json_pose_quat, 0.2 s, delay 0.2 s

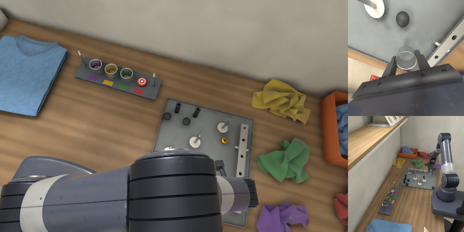R 221 -437 67, 1 0 -100, 75 -66 1, 50. Base. Camera 140 -228 812, 39 1 -92, 28 -95 11
{"arm": {"position": [0.221, -0.437, 0.067], "rotation": [0.001, 0.910, 0.414, 0.003], "gripper": 0.050}, "base": [0.000, 0.000, 0.000]}

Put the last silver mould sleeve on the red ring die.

{"arm": {"position": [0.288, -0.364, 0.158], "gripper": 0.040}}
